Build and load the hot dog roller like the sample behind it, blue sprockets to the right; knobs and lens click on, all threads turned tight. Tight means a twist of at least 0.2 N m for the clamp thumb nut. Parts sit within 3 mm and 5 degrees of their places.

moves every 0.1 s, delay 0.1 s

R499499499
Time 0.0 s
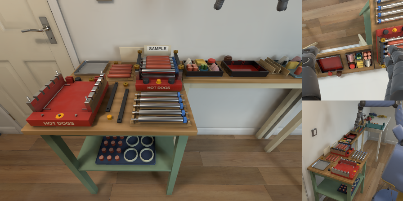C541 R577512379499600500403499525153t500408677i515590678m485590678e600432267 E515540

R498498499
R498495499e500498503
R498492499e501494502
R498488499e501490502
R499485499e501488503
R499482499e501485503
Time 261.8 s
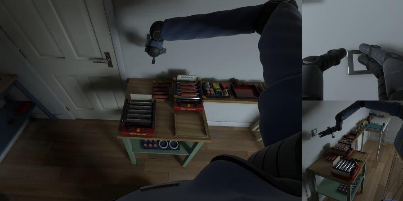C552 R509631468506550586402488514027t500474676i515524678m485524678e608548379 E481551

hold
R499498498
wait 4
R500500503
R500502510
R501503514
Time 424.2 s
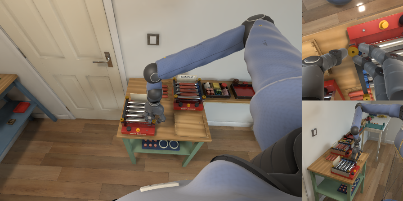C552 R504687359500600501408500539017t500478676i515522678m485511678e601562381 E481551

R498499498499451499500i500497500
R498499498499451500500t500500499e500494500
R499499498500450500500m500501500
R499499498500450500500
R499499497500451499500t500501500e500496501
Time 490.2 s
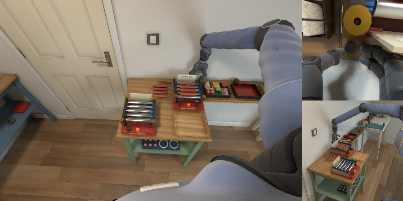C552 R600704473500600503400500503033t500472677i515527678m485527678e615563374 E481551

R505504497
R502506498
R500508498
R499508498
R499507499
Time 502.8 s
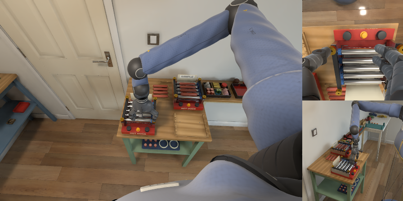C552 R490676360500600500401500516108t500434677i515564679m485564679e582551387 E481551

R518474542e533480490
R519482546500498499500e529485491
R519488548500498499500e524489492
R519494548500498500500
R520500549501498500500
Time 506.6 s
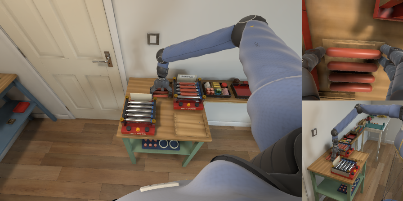C552 R520710431500600500400500505127t500425677i515574678m485574678e596563383 E481551

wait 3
Rt500506500i500495500m500496500
hold
Ri500495500m500496500
Rt500499500i500499500m500499500
Rt500502501i500497501m500497501
Rt500505501i500495501m500495501
R500493499
R500483499m500495501
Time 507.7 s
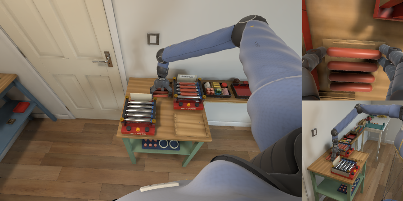C552 R520710431500600500400500505120t500429677i515570678m485572678e596563383 E481551

R498471498t500505500i500495500e505485499
R496461496m500496500e504479500
R492454492t500506500e504477500
R487450488m500496500e504477500
R481452483
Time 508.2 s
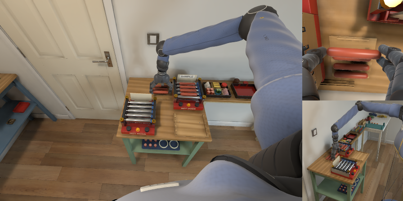C552 R519694429500600500400500505118t500429677i515569678m485570678e600553382 E481551

R475455479500501500500
R471463474e489484503
R467470470e483485505
R462478467499501500500
R460488465
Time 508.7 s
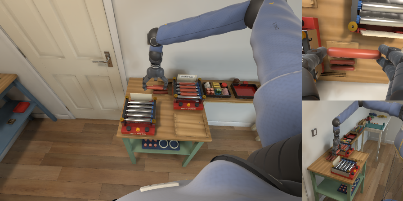C552 R505674418500600501400500506117t500430677i515569678m485570678e597543383 E481551

R461500465500501500500
R463511466500501500500e470510508
R469521471
R478526479
R487525488
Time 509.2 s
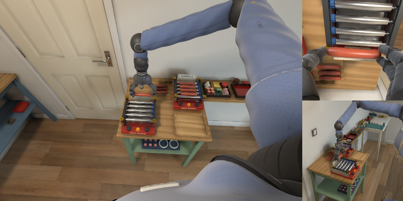C552 R488674402500600501400500508117t500430677i515569678m485570678e583545387 E481551

R494521494500501500500t500506501i500494501m500495501
R498511497
R499503498
hold
hold
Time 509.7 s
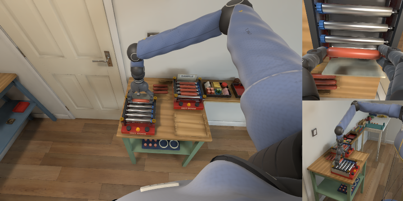C552 R483684398500600500400500509117t500430677i515568678m485570679e579551388 E481551

hold
R499502498500499502500
R499505498500499503500
R499505497500500503500
R498504498501500503500
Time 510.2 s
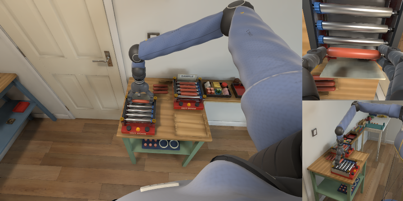C552 R483686398498600500400498508117t500430677i515568678m485569679e580553387 E481551

R499506498e504504499
R499507498
R499507498500500501500
R499507498
hold
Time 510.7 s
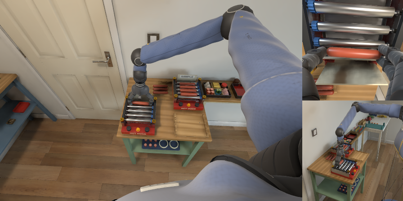C552 R482691397495600500400495508117t500430677i515568678m485569679e582556387 E481551

R499499499
hold
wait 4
R499499498
hold
hold
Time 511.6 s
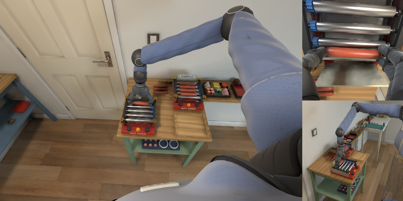C552 R482692398495600501400495508117t500430677i515568678m485569679e582557387 E481551

hold
Rt500505500i500497500m500497500
Rt500501500i500499500m500499500
Rt500499500i500501500m500501500
Rt500497500i500502500m500502500
Rt500497500i500504500m500504500
Rt500497500
Ri500504500m500502500
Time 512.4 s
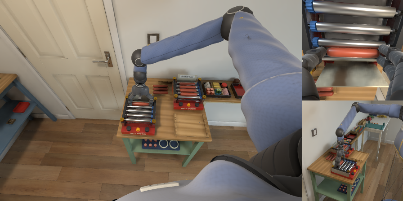C552 R482692397495600501400494508122t500427677i515570678m485572678e582557387 E481551

Rt500498500
hold
hold
R500496499
R500487499
R500476500
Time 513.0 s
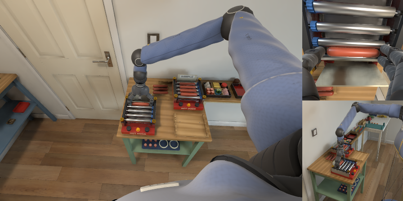C552 R482691397495600501400495508127t500425677i515573678m485573678e582557387 E481551

R503465503500500499500e506479499
R508460507e510474498
R516461517500499499500
R525469527
R531486535499499498500
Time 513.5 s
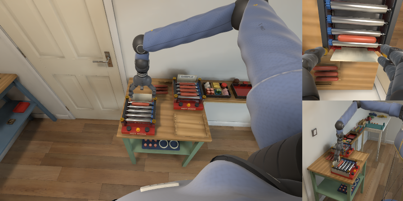C552 R487673403495600501400495506127t500425677i515574678m485573678e588546386 E481551

R533501538e513498496
R533513537500499498500
R532519536
R530525533
R529528532501500498500
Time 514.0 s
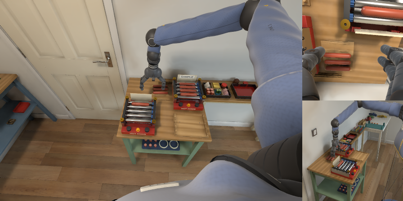C552 R503677421497600500400497505127t500425677i515574678m485573678e596546383 E481551

R528532530501499498500e497516502
R525533528e495517503
R520531523501500499500
R515528516
R508521509
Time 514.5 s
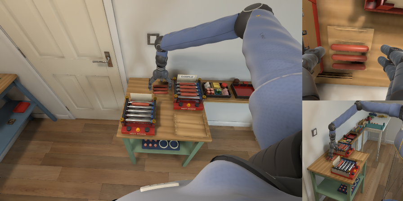C552 R518694437500600499400500504127t500425677i515574678m485573678e595554383 E481551

R503514503
R500506500501499500500
hold
hold
R500503499
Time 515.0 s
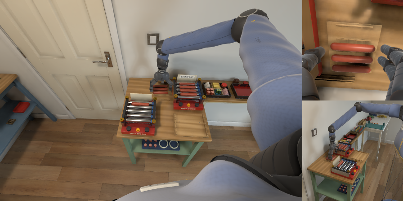C552 R520701440500600500400500504127t500425677i515574678m485573678e594558383 E481551

R500508499
R500510499
R500509499
R500509499
R500510499e494507501
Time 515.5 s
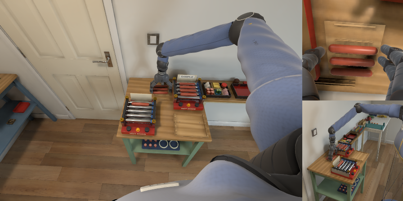C552 R520706440500600500400500504127t500425677i515574678m485573678e593561384 E481551

R500510499
R500508499
R499504499
hold
hold
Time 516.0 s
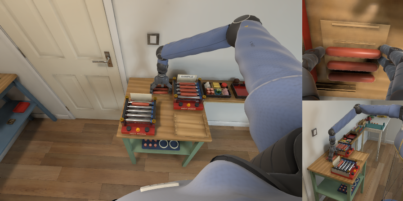C552 R520710440500600500400500504127t500425677i515574678m485573678e591563384 E481551

hold
Rt500506500i500495500m500496500
hold
Ri500495500
Rt500499500i500499500m500501500
Rt500501501i500497501m500498501
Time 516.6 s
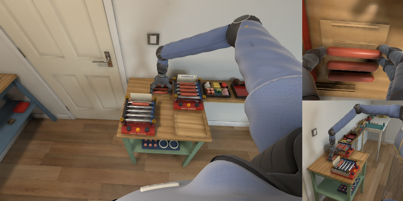C552 R520710440500600500400500504121t500428677i515571678m485571678e592563384 E481551

Rt500505501i500495501m500495501
R500493498
R500483498
R498471497t500505500i500495500
R496460495m500496500e505480500
R492454490e505476500
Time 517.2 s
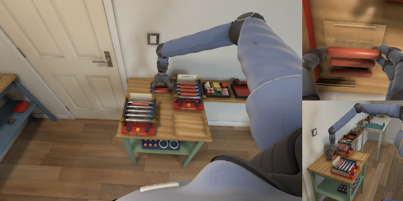C552 R520706440500600500400500504119t500429677i515570678m485570679e594560383 E481551

R488452483t500506501i500495501m500495500
R483454476
R478458471499501500500
R474466466e496483501
R471471462499501499500
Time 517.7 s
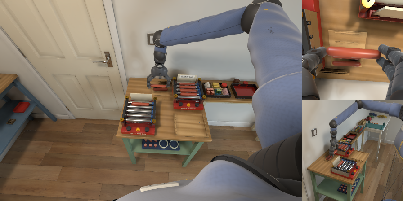C552 R514683432500600501400500504118t500429677i515569678m485569678e598548382 E481551

R469477459
R468484456
R468491456500501500500e483499505
R467497456e480501506
R468504457499501500500e479507506
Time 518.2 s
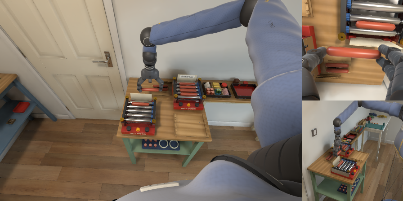C552 R497671410500600501400500506117t500429677i515569678m485569678e592542384 E481551

R469513459499501500500e476514507
R474520465e477518506
R480524473e482520505
R489527482e488522503
R494518492e494514501
